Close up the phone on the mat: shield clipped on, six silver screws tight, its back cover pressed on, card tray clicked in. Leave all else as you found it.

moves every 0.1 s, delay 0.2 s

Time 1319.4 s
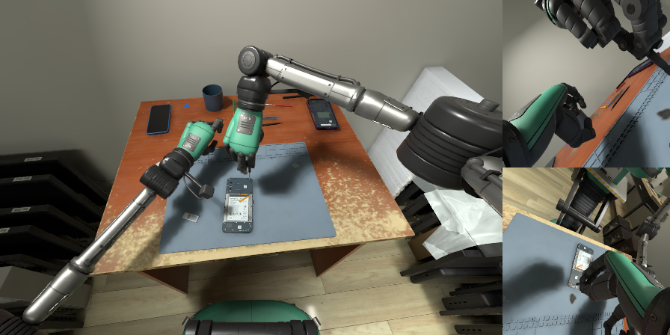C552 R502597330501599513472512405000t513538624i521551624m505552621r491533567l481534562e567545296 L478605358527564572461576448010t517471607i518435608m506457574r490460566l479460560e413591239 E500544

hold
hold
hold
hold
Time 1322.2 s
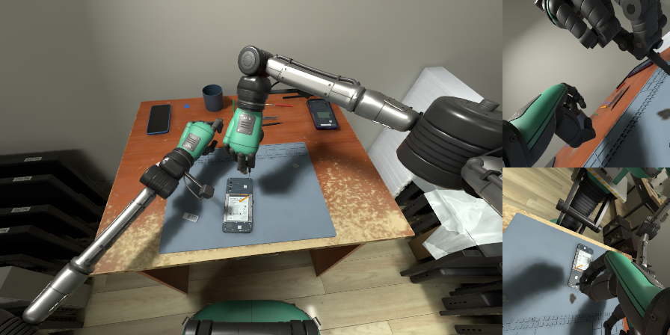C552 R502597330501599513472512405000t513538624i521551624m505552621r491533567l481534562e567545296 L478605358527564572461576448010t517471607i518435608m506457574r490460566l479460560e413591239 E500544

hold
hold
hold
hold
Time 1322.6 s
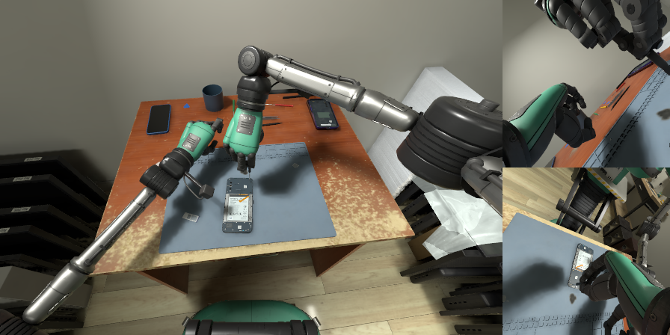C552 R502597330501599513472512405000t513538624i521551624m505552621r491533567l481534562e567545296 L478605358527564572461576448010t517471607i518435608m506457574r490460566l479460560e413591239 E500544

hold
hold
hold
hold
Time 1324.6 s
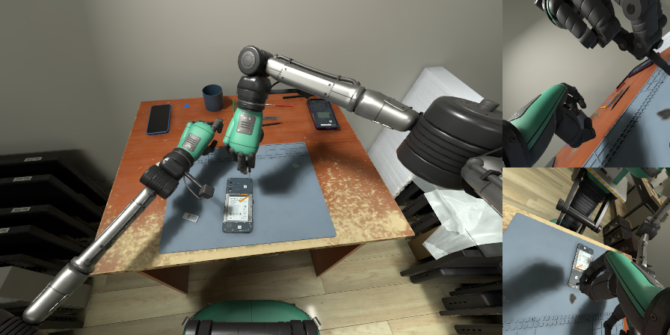C552 R502597330501599513472512405000t513538624i521551624m505552621r491533567l481534562e567545296 L478605358527564572461576448010t517471607i518435608m506457574r490460566l479460560e413591239 E500544

hold
R500501500
hold
R500501499
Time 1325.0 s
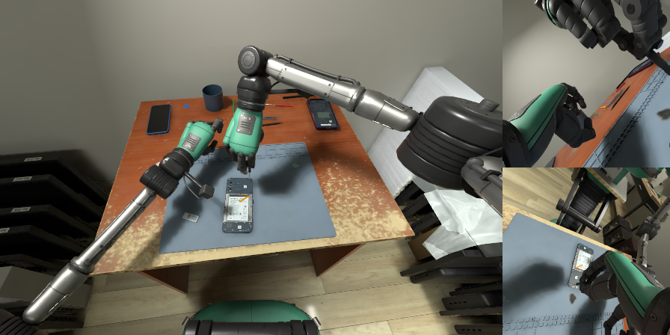C552 R502598330501599513472512405000t513538624i521551624m505552621r491533567l481534562e567545296 L478605358527564572461576448010t517471607i518435608m506457574r490460566l479460560e413591239 E500544

hold
hold
R500500500
hold
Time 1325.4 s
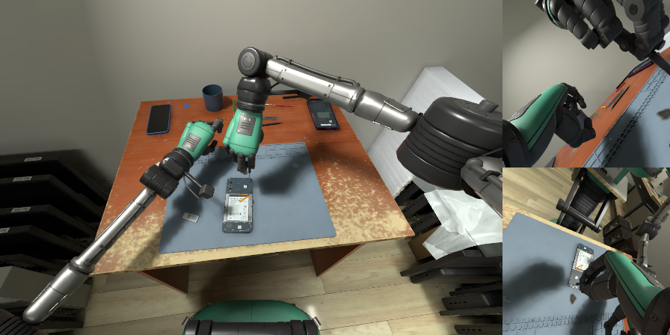C552 R502598329501599513472512405000t513538624i521551624m505552621r491533567l481534562e567545296 L478605358527564572461576448010t517471607i518435608m506457574r490460566l479460560e413591239 E500544

hold
hold
hold
R500500500500502500500
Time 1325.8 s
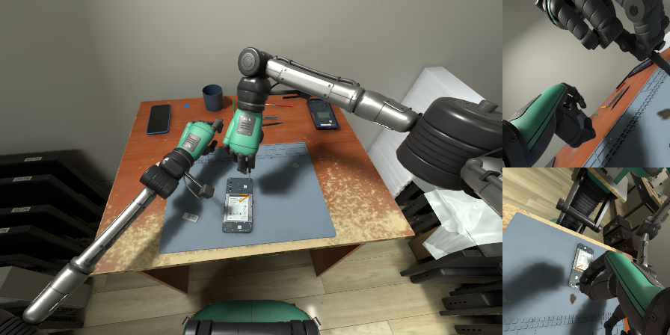C552 R502598330501599513472512405000t513538624i521551624m505552621r491533567l481534562e567545296 L478605358527564572461576448010t517471607i518435608m506457574r490460566l479460560e413591239 E500544

R500500500500505500500
R500500500500508500500
R500500499500510500500
R499500499500512500500
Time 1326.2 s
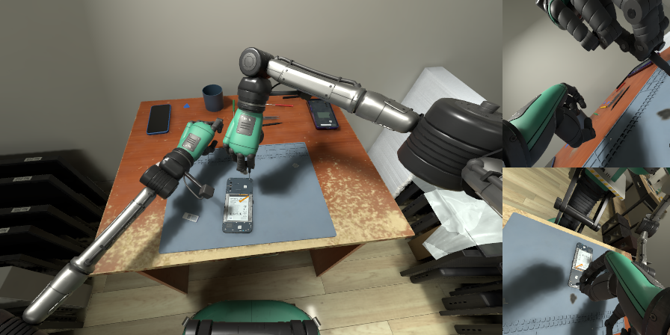C552 R502598330502599513467512406000t513538624i521551624m505552621r491533567l481534562e568545295 L478605358527564572461576448010t517471607i518435608m506457574r490460566l479460560e413591239 E500544

R499500499500512500500
R500500500500512500500
R500500500500512500500
R500500500500512500500
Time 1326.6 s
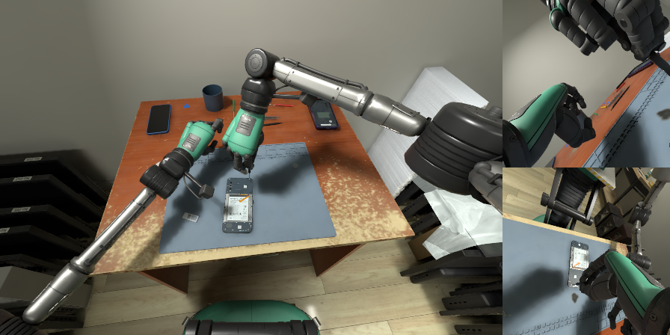C552 R501598329504599512452513413000t513538624i521550624m505552621r491533567l481534562e571546294 L478605358527564572461576448010t517471607i518435608m506457574r490460566l479460560e413591239 E500544

R500500500500512500500
R499500500500511500500e508498498
R499500500500511500500
R500500500500511500500
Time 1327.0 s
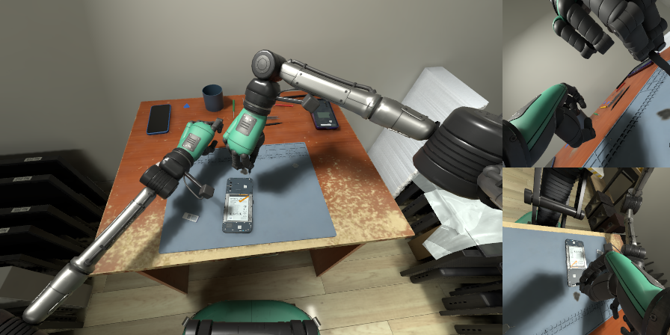C552 R501598329506599511438513422000t513538624i521550624m505552621r491533567l481534562e574547293 L478605358527564572461576448010t517471607i518435608m506457574r490460566l479460560e413591239 E500544

R500500499500512500500
R500500500500512500500
R500500500500512500500
R500500500500512500500
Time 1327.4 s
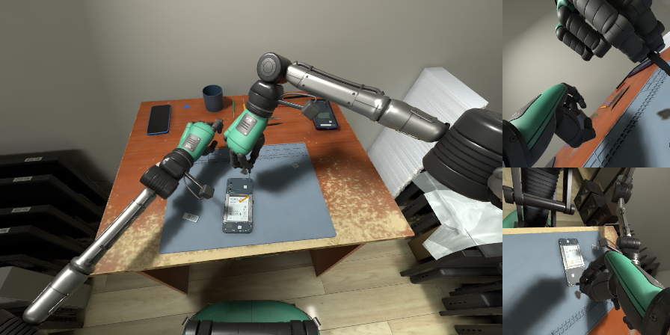C552 R501598329508599510426513433000t513538624i521550624m505552621r491533567l481534562e577547292 L478605359527564572461576448010t517471607i518435608m506457574r490460566l479460560e413591239 E500544

R500500500500511500500
R500499500500509500500
R500500500500507500500
hold
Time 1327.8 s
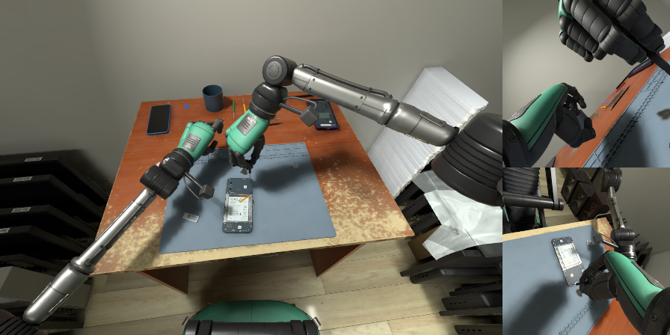C552 R501598329510599509417513445000t513538624i521550624m505552621r491533567l481534562e580548291 L478605359527564572461576448010t517471607i518435608m506457574r490460566l479460560e413591239 E500544

hold
hold
hold
hold
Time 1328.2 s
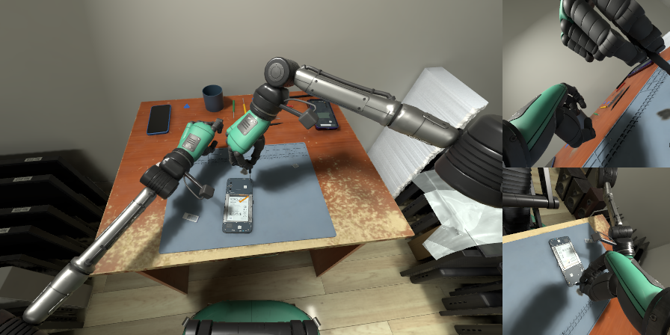C552 R501598329510599509416513448000t513538624i521550624m505552621r491533567l481534562e581548291 L478605359527564572461576448010t517471607i518435608m506457574r490460566l479460560e413591239 E500544

hold
hold
R499498500
hold
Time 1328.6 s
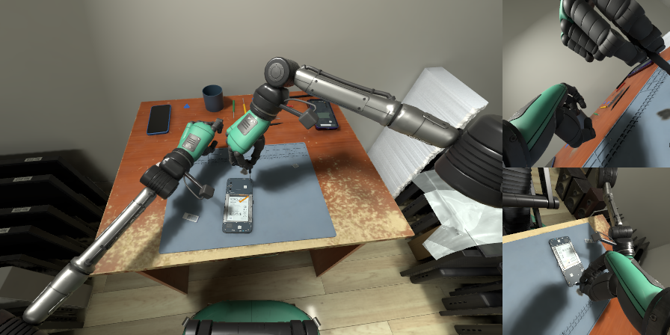C552 R501598329510599508416513448000t513538624i521550624m505552621r491533567l481534562e581548291 L478605359527564572461576448010t517471607i518435608m506457574r490460566l479460560e413591239 E500544

R500497500500497500500
R500498499500493500500
R500498500500483500500
R501499500500472500500
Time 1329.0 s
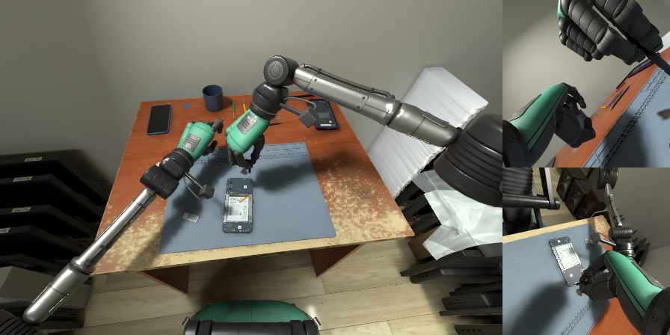C552 R501598329509599509418513444000t513538624i521550624m505552621r491533567l481534562e580548291 L478605359527564572461576448010t517471607i518435608m506457574r490460566l479460560e413591239 E500544

R501499500500459500500e472492510
R502500500500451500500
R501500500500454500500
R501500500500463500500
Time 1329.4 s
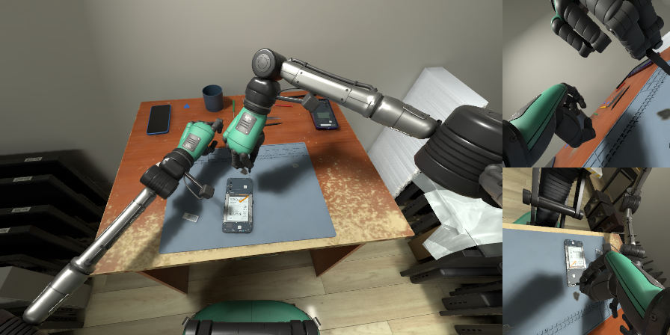C552 R501598330503599512463513408000t513538624i521550624m505552621r491533567l481534562e570545295 L478605359527564572461576448010t517471607i518435608m506457574r490460566l479460560e413591239 E500544

R501500500500480500500
R501499500500495500500
R501500500500505500500
R500501500500507500500
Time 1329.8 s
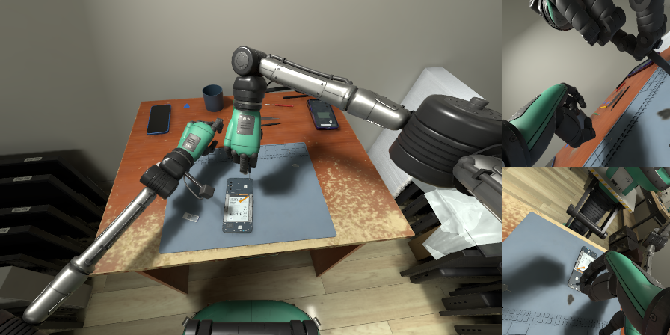C552 R502597330499599512487512402000t513538624i521550624m505552621r491533567l481534562e564544296 L478605358527564572461576448010t517471607i518435608m506457574r490460566l479460560e413591239 E500544

R500501499500505500500
hold
hold
hold
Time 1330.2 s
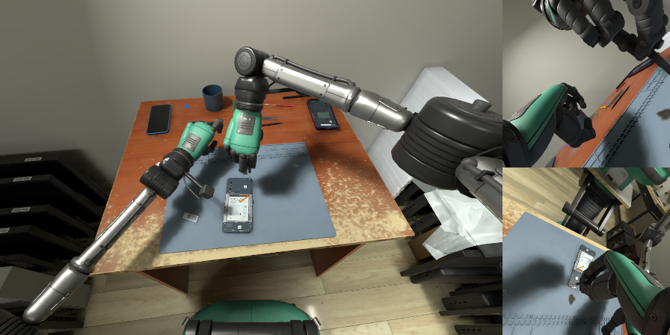C552 R502598329500599513480512403000t513538624i521550624m505552621r491533567l481534562e565545296 L478605358527564572461576448010t517471607i518435608m506457574r490460566l479460560e413591239 E500544

R500500500500502500500
R499501501500504500500
hold
R500500500
hold
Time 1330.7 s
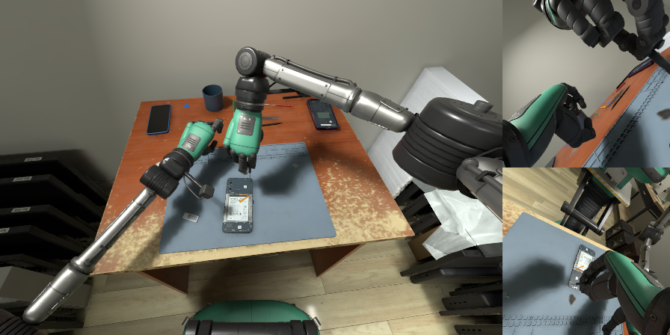C552 R502598330501599512477512403000t513538624i521550624m505552621r491533567l481534562e565545296 L478605358527564572461576448010t517471607i518435608m506457574r490460566l479460560e413591239 E500544

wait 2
R500500500500502500500
R500500500500504500500
hold
Re502496501
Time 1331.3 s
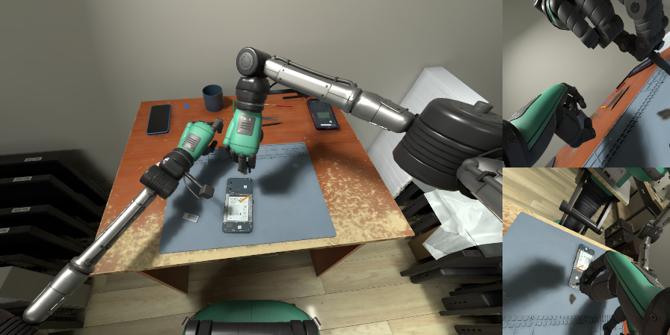C552 R502598330501599512475512404000t513538624i521550624m505552621r491533567l481534562e566545295 L478605358527564572461576448010t517471607i518435608m506457574r490460566l479460560e413591239 E500544

hold
hold
hold
R500499499500502500500
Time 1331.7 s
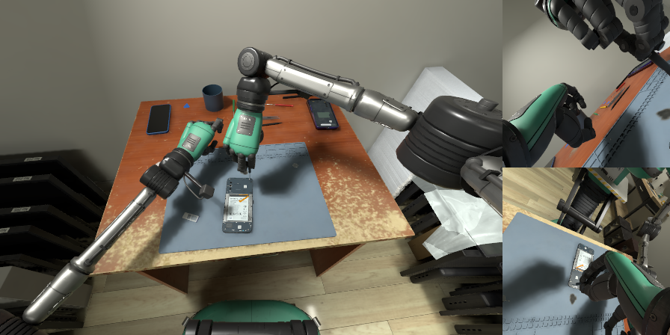C552 R502598330501599512473512404000t513538624i521550624m505552621r491533567l481534562e566544296 L478605358527564572461576448010t517471607i518435608m506457574r490460566l479460560e413591239 E500544

R499499499500504500500
hold
R500500500
hold
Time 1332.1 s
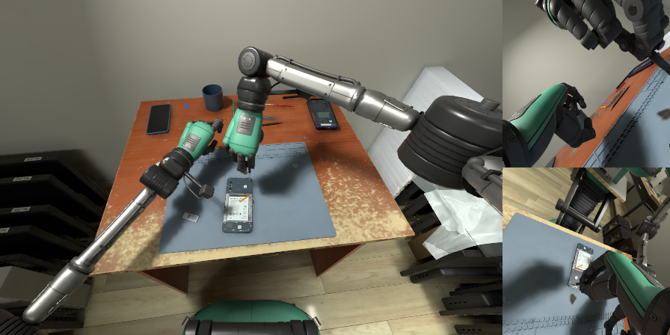C552 R501598329501599512470512405000t513538624i521550624m505552621r491533567l481534562e567544296 L478605358527564572461576448010t517471607i518435608m506457574r490460566l479460560e413591239 E500544

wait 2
R500499500500502500500
R500499500500504500500
hold
R500500500
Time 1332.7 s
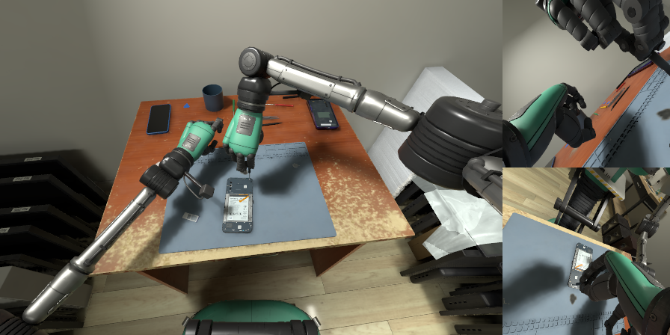C552 R501598330502599512468512406000t513538624i521550624m505552621r491533567l481534562e567545295 L478605358527564572461576448010t517471607i518435608m506457574r490460566l479460560e413591239 E500544

hold
hold
R500500500500502500500
R500500500500503500500
R500500500500503500500
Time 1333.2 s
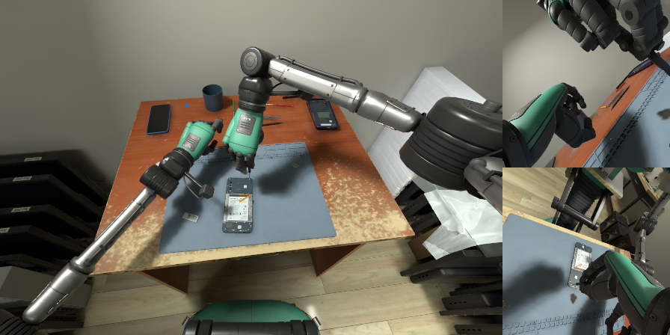C552 R501598330502599512466512407000t513538624i521550624m505552621r491533567l481534562e568545295 L478605358527564572461576448010t517471607i518435608m506457574r490460566l479460560e413591239 E500544

hold
hold
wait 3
R500501499
hold
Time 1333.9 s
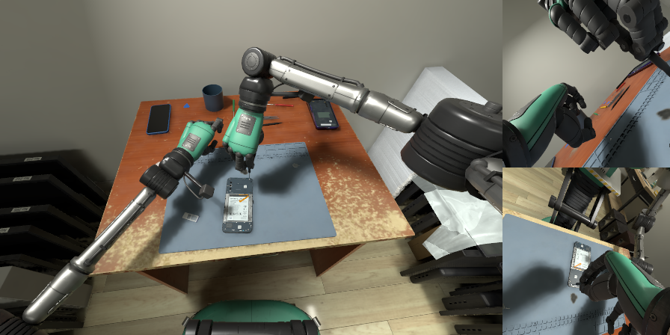C552 R501598330502599512463512408000t513538624i521550624m505552621r491533567l481534562e568545295 L478605358527564572461576448010t517471607i518435608m506457574r490460566l479460560e413591239 E500544

hold
hold
R500501500500504500500
R500501500500508500500
R500501500500512499500
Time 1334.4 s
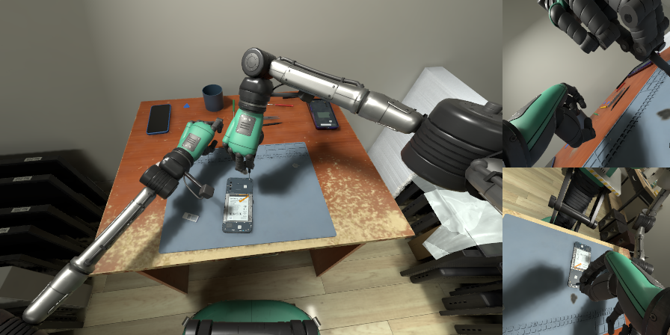C552 R501598330502599512463512408000t513538624i521550624m505552621r491533567l481534562e569545295 L478605358527564572461576448010t517471607i518435608m506457574r490460566l479460560e413591239 E500544

R500500500500514499500
R499500500500515500500
R499501500500516500500
R499501500500516500500
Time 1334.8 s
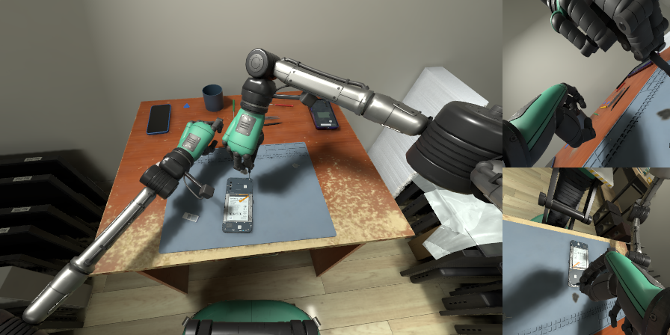C552 R501598329505599512449513415000t513538624i521550624m505552621r491533567l481534562e572546294 L478605358527564572461576448010t517471607i518435608m506457574r490460566l479460560e413591239 E500544

R499500500500515500500
R500500500500515500500
R500501500500516500500
R500501500500516500500e512499496
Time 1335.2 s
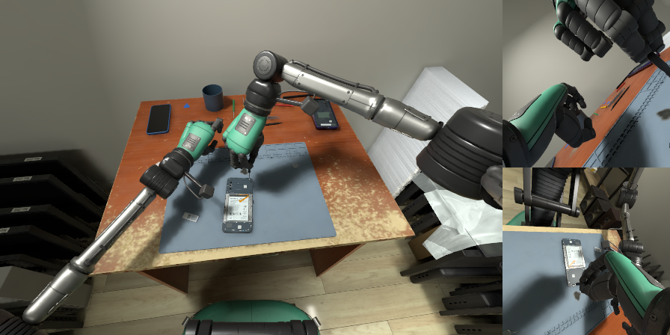C552 R501598329508599510430513430000t513538624i521550624m505552621r491533567l481534562e576547293 L478605358527564572461576448010t517471607i518435608m506457574r490460566l479460560e413591239 E500544

R499500500500516500500
R500500500500515500500t504500500
R499501499500515500500t506501500
R500500500500513500500t507501500
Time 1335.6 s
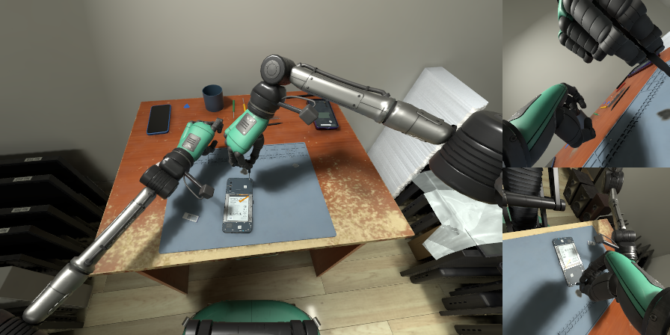C552 R501598329510599509417513445000t513538624i521550623m505552621r491533567l481534562e580547291 L478605359527564572461576448010t517471607i518435608m506457574r490460566l479460560e413591239 E500544

R499500500500510500500t505504499i500498499m500499500
R500500500500506500500t502507498
R500500500t496508498
Rt495501499
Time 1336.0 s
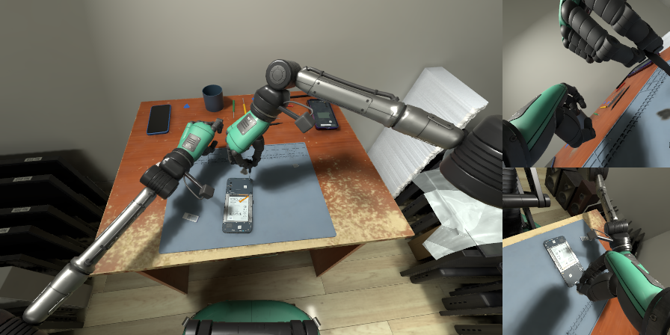C552 R501599329511599507410513460000t520537625i521548623m505550621r491533567l481534562e583548290 L478605358527564572461576448010t517471607i518435608m506457574r490460566l479460560e413591239 E500544

Rt496501500
Rt494502499m500498499
R500499500500500501500t493504498
R500498500500501501500t493506498
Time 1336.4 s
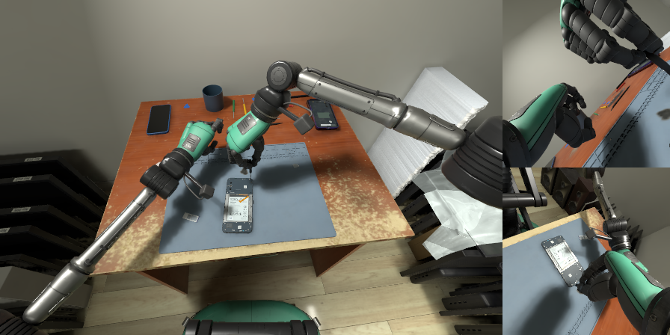C552 R501599329511599507409513461000t517536625i521548623m505551621r491533567l481534562e583548290 L478605358527564572461576448010t517471607i518435608m506457574r490460566l479460560e413591239 E500544

R501497499501500501500t495509497
R501497499501495500500t497510497
R501497500500488500500t499511497
R500498500500480500500
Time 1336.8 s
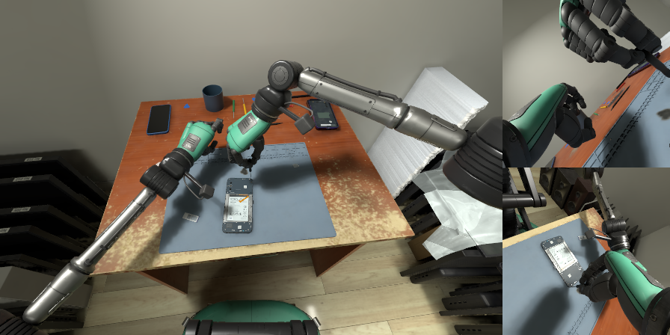C552 R501598329510599507409512461000t513536625i521548622m504552622r491533567l481534562e584548290 L478605358527564572461576448010t517471607i518435608m506457574r490460566l479460560e413591239 E500544

R501499500500472500500
R501500500500463500500e476494509
R502500501500458501500
R501499501500456501500
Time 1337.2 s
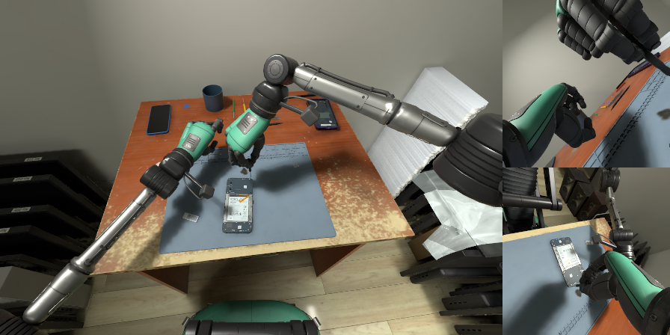C552 R501598329507599511430512429000t513538625i521548622m504553622r491533567l481534562e577547293 L478605358527564572461576448010t517471607i518435608m506457574r490460566l479460560e413591239 E500544

R501500500500459500500
R501500501501465500500
R501500500501477500500
R501500500500492500500
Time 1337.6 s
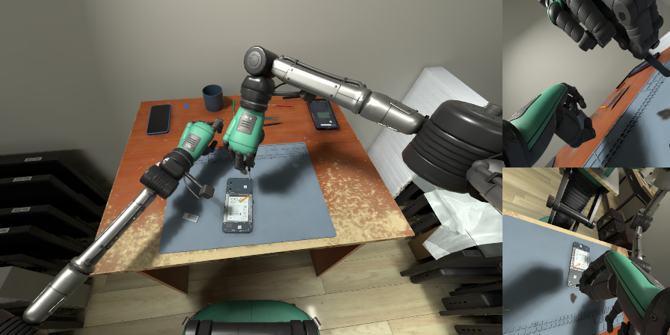C552 R502597330500599512474512404000t513538625i521548622m504553622r491533567l481534562e565545296 L478605358527564572461576448010t517471607i518435608m506457574r490460566l479460560e413591239 E500544

R501501500500502499500
R500501500500506500500e504498500
R500501500500506500500
R500500500
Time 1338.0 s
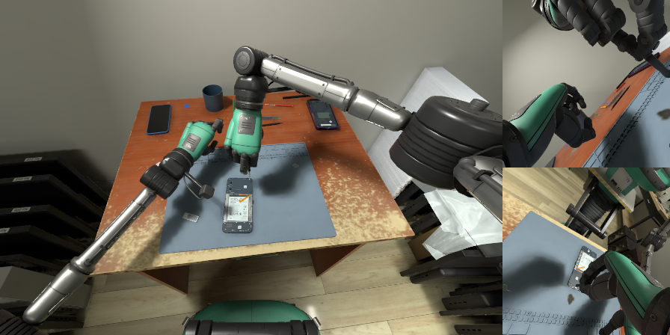C552 R502598330499599512484512402000t513538625i521548622m504553622r491533567l481534562e565544296 L478605358527564572461576448010t517471607i518435608m506457574r490460566l479460560e413591239 E500544

hold
hold
R501499499498501503500
R503498498496502505500
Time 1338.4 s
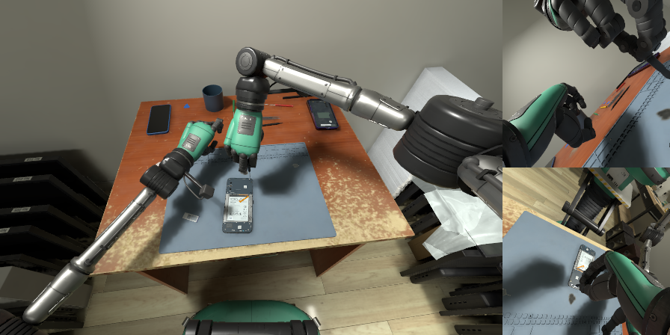C552 R502598330499599512480512403000t513538625i521548622m504553622r491533567l481534562e565544296 L478605359527564572461576448010t517471607i518435608m506457574r490460566l479460560e413591239 E500544

R503498498497503504500
R501499499498503502500
R500501500500503500500
R500502500500503500500
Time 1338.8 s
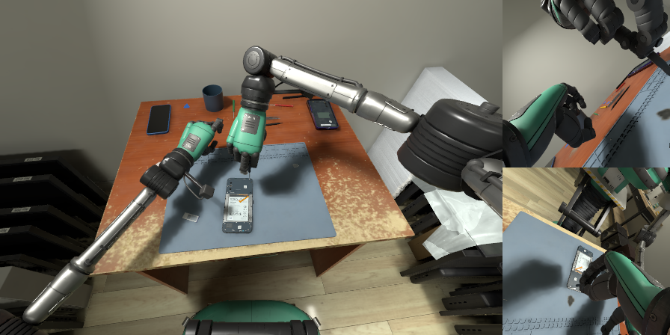C552 R502598329495599509476507403000t513538625i521548622m504553622r491533567l481534562e567545295 L478605358527564572461576448010t517471607i518435608m506457574r490460566l479460560e413591239 E500544

hold
R500500500500501500500
hold
hold
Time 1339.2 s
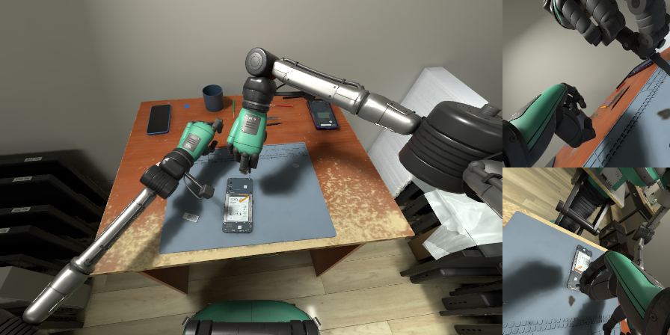C552 R502598329495599509474507404000t513538625i521548622m504553622r491533567l481534562e568546295 L478605358527564572461576448010t517471607i518435608m506457574r490460566l479460560e413591239 E500544

R500500499500502500500
R500500499500504500500
hold
R500499500
hold
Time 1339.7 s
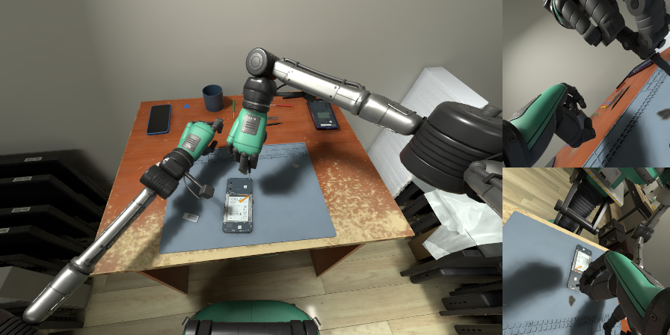C552 R502598329495599509470507405000t513538625i521548622m504553622r491533567l481534562e569546295 L478605358527564572461576448010t517471607i518435608m506457574r490460566l479460560e413591239 E500544

hold
R500499500500502500500
R500500500500504500500
R500500500
hold
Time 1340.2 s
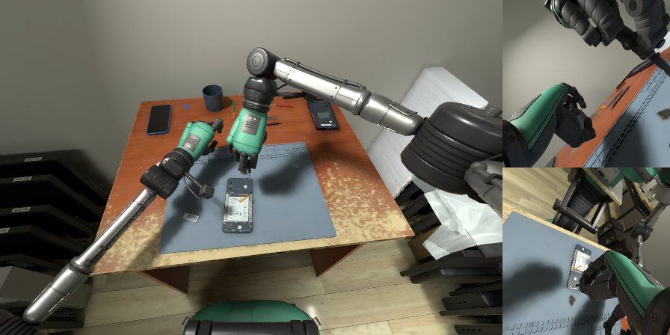C552 R502598329496599509468507406000t513538625i521548622m504553622r491533567l481534562e569546295 L478605358527564572461576448010t517471607i518435608m506457574r490460566l479460560e413591239 E500544

hold
R500499499500502500500
R500499499500504500500
R500500500
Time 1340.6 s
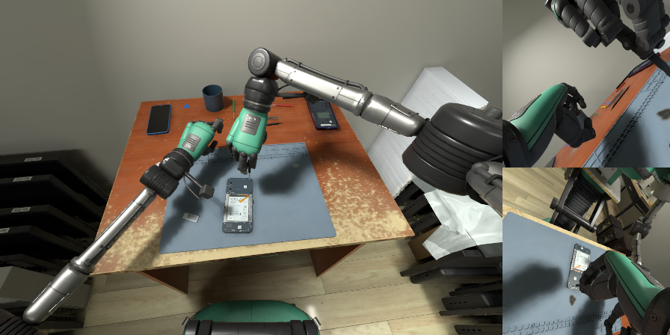C552 R502598329496599509466507406000t513538625i521548622m504553622r491533567l481534562e570546295 L478605358527564572461576448010t517471607i518435608m506457574r490460566l479460560e413591239 E500544

hold
hold
hold
R500499499500502500500
R500499499500504500500
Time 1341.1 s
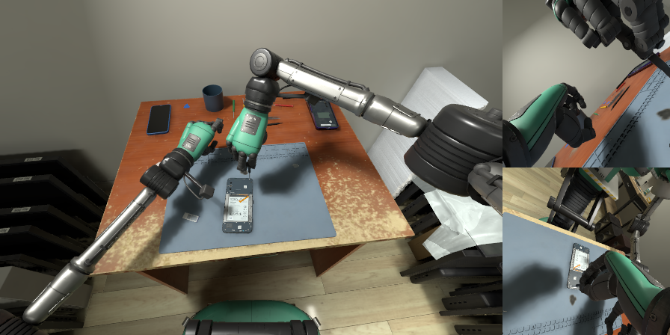C552 R502598329496599509463507407000t513538625i521548622m504553622r491533567l481534562e570547294 L478605358527564572461576448010t517471607i518435608m506457574r490460566l479460560e413591239 E500544

hold
hold
R499500500500502500500
R499500500500504500500
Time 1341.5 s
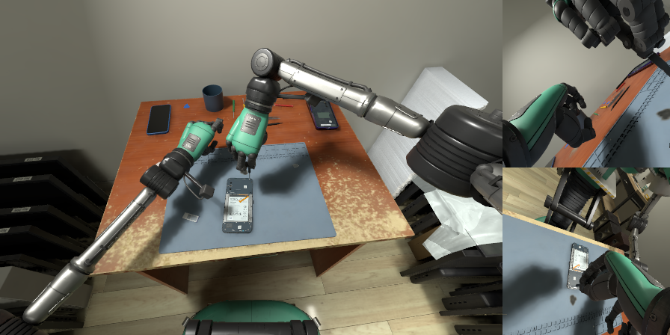C552 R502598329496599509460507409000t513538625i521548622m504553622r491533567l481534562e571547294 L478605359527564572461576448010t517471607i518435608m506457574r490460566l479460560e413591239 E500544

hold
hold
hold
R500500499500502500500
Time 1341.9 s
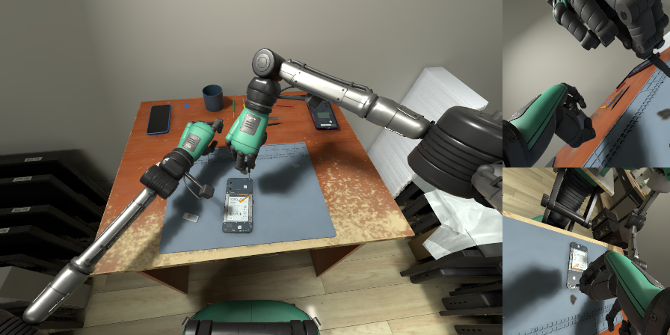C552 R502598329497599510457507410000t513538625i521548622m504553622r491533567l481534562e572547294 L478605358527564572461576448010t517471607i518435608m506457574r490460566l479460560e413591239 E500544

R500500499500504500500
hold
hold
R500500500
hold
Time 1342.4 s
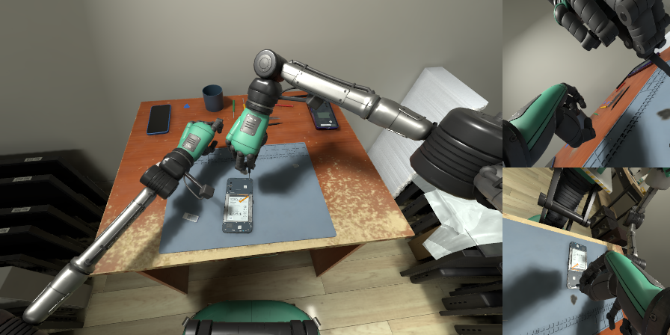C552 R502598329497599510454507412000t513538625i521548622m504553622r491533567l481534562e573548294 L478605358527564572461576448010t517471607i518435608m506457574r490460566l479460560e413591239 E500544

hold
R500500500
hold
hold
hold
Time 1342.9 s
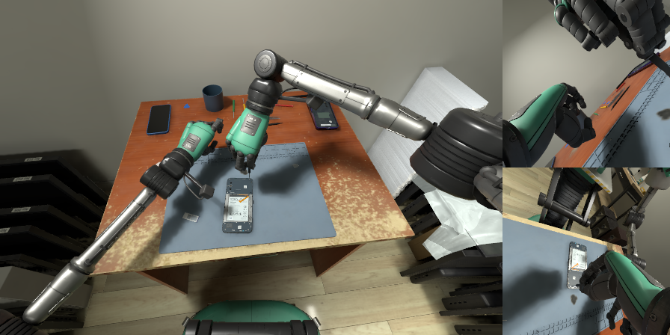C552 R502598329497599510454507412000t513538625i521548622m504553622r491533567l481534562e572548294 L478605358527564572461576448010t517471607i518435608m506457574r490460566l479460560e413591239 E500544

hold
R500501499
R500501499500501500500
R500501500500504500500
R500500500500507500500
R500500500500511500500
